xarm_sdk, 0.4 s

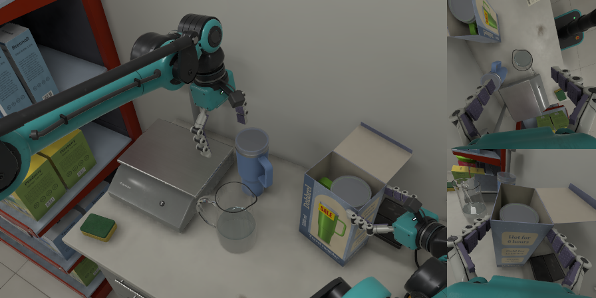R 765 -234 254, 42 83 -36, 89 -45 -1, 113. L 648 85 429, -2 -15 -99, -99 14 0, 116. Camera 134 -275 1073, 55 40 -73, 52 -85 -7
right.set_servo_cartesian([764.6, -233.6, 254.0, -179.1, -68.7, 62.2])
right.set_gripper_position(825)
left.set_servo_cartesian([647.8, 84.8, 429.4, -180.0, -8.5, -98.2])
left.set_gripper_position(848)

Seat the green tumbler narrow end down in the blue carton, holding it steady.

right.set_servo_cartesian([752.1, -205.7, 253.9, -177.5, -69.5, 66.8])
right.set_gripper_position(544)
left.set_servo_cartesian([647.6, 85.0, 429.5, -179.9, -8.5, -98.2])
